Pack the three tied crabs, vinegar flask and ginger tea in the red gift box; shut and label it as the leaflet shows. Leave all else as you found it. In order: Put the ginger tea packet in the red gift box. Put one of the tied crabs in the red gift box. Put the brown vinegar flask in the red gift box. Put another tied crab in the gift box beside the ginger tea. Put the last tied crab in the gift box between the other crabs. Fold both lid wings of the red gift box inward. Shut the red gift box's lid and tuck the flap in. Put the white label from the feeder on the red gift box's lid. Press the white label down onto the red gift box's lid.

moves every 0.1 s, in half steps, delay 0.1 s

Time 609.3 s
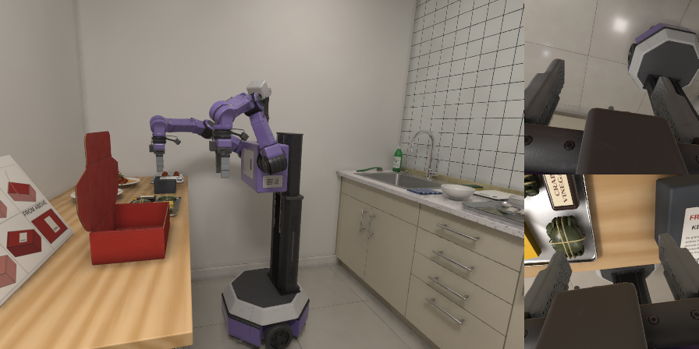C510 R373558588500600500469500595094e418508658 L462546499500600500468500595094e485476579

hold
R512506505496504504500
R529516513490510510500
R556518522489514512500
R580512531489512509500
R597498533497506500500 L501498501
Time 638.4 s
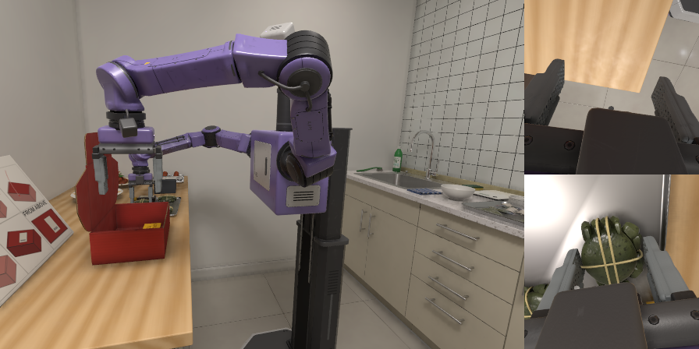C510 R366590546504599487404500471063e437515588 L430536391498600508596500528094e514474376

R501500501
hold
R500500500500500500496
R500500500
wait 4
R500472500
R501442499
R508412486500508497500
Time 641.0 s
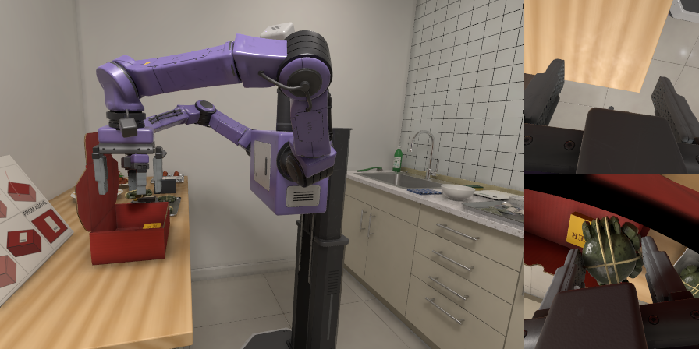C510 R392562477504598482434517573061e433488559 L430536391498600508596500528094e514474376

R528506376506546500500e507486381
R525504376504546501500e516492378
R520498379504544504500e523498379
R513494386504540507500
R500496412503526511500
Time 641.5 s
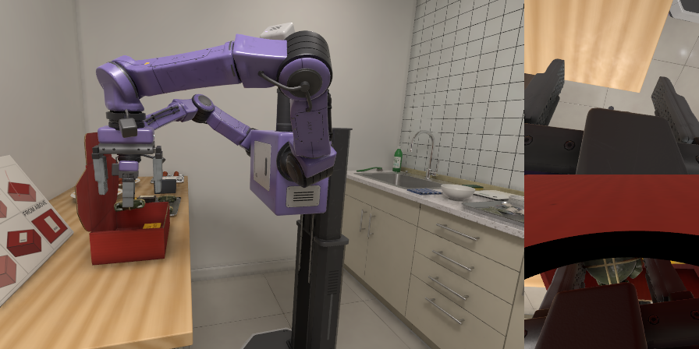C510 R398562451499599486462512592061e435485531 L429536391498600508596500528094e514474376

R487502444500514514500
R482504475
hold
hold
R500498500
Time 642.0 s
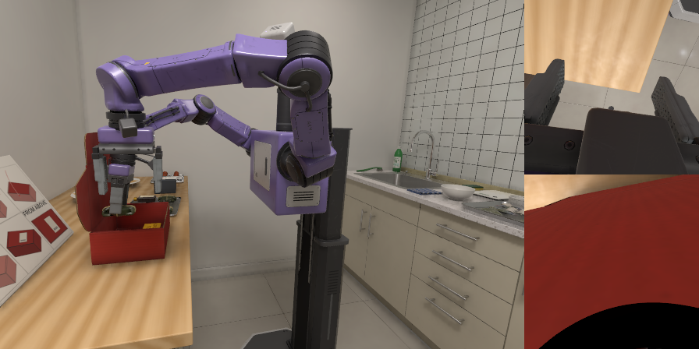C510 R396563439490599488474509596061e439487517 L429536391498600508596500528094e514474376

hold
R500502497
R497522494
R495546490
R497574486
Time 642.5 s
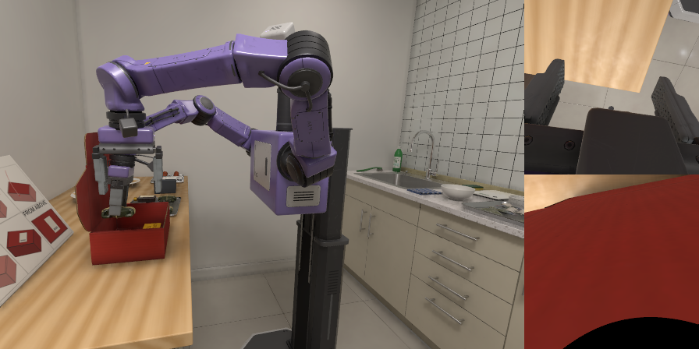C510 R396565438490599488474509596061e438488517 L430536391498600508596500528094e514474376

R499590483
R502590486500500503500e488548478
R504580490e489544482
R503564494e492534488
R500546497
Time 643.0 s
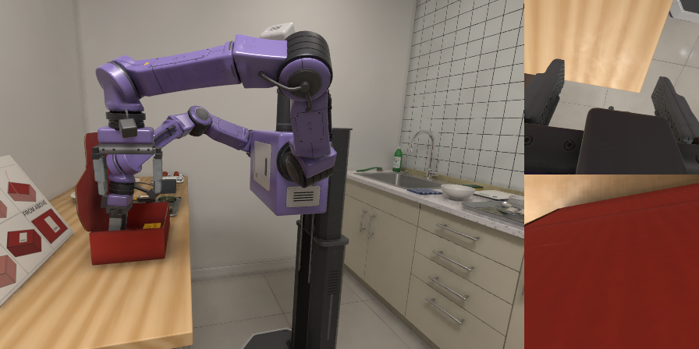C510 R396583435490599489473508596061e436498512 L429536391498600508596500528094e514474376

R500526497
hold
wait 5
R499498501
hold
hold
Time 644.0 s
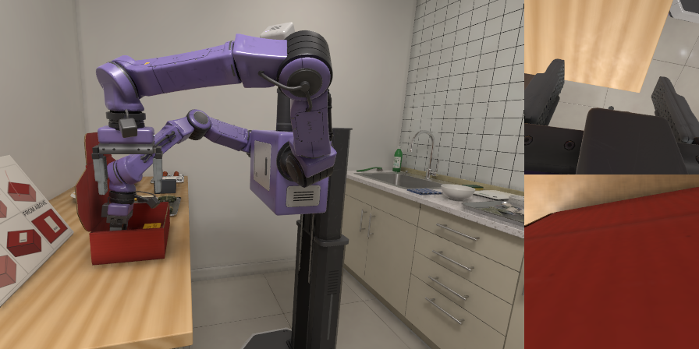C510 R396589434489599488473509596061e436501510 L430536391498600508596500528094e514474376

hold
R501500501500500500510
R501500501500500500506
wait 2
R500496500
R499472501
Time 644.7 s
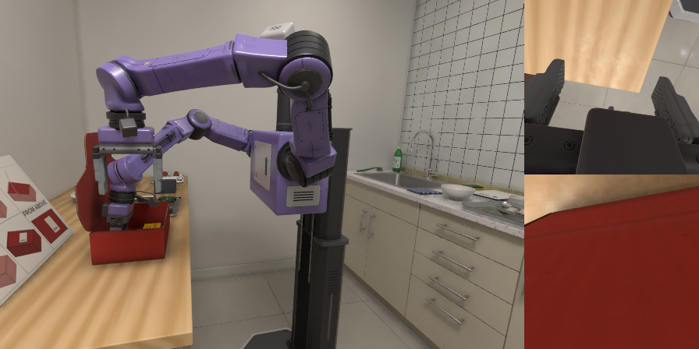C510 R396589435489599488473509596067e436501510 L430536391498600508596500528094e514474376

R499444504
R497410509
R499394513
R505406532506498508500
R509434555512500517500e524430539
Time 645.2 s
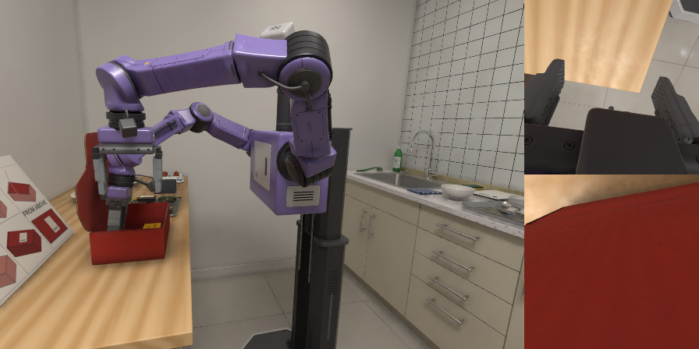C510 R395575436489599488473509596067e437493513 L430536391498600508596500528094e514474376

R507470586515500519500
R498494610513502515500
R487502625510500507500
R479498628507500501500e499468586
R473490625505500494500e493480595
